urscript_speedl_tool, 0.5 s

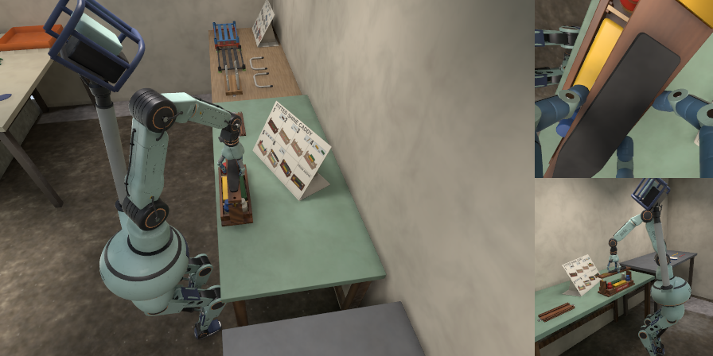R -146 970 970, 2 100 -2, 99 -2 14, 63, tips 0 -46 147, 31 20 146, -30 19 146. Base. Camera 1139, 0 73 69, 100 1 0

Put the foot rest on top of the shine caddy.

speedl(in_tool([-0.013, -0.009, 0.019, -0.01, -0.01, -0.02]), a=5)
rq_move(170)
set_thumb([0.000, 0.000, 0.000])
set_index([0.000, 0.000, 0.000])
set_middle([0.000, 0.000, 0.000])
set_base([0.000, 0.000, 0.000])
